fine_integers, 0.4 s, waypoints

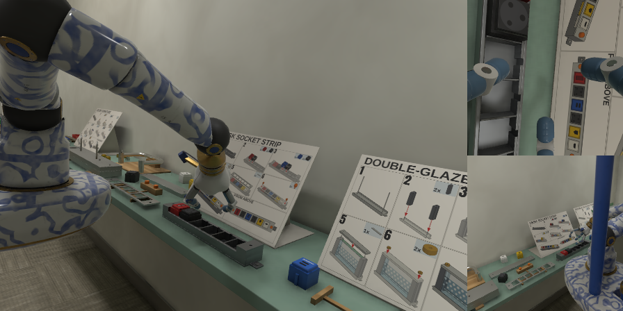R 459 -123 104, 38 58 -72, 92 -17 35, 70, tips 0 -43 146, 37 21 146, -37 22 146. Base. Camera 92 -790 338, 53 84 -15, 85 -52 10
45898,-12311,10394,-20116,-19025,-10828,6967,0,-4279,14638,3728,2146,14647,-3681,2161,14631,0,0,0

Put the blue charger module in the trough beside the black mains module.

47513,-17139,10293,-25067,-14694,-11970,7000,0,-4214,14641,3679,2116,14654,-3697,2181,14632,18,22,0
